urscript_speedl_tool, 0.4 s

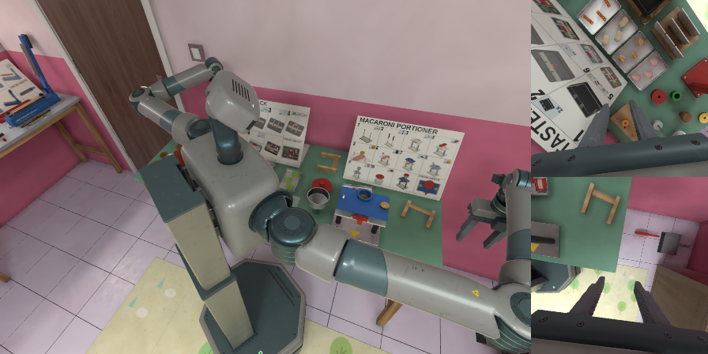R 596 790 432, 0 100 0, 93 0 -36, 63. L -266 784 1185, 1 100 -1, -82 0 -57, 43. Base. Camera 987, -5 73 69, 100 7 0

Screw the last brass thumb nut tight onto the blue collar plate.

speedl(in_tool([0.000, 0.000, 0.000, 0.00, 0.00, 0.00]), a=5) # right
rq_move(129) # right
speedl(in_tool([-0.179, -0.006, 0.200, -0.01, 0.00, -0.42]), a=5) # left
rq_move(169) # left
set_base([0.000, 0.000, 0.000])
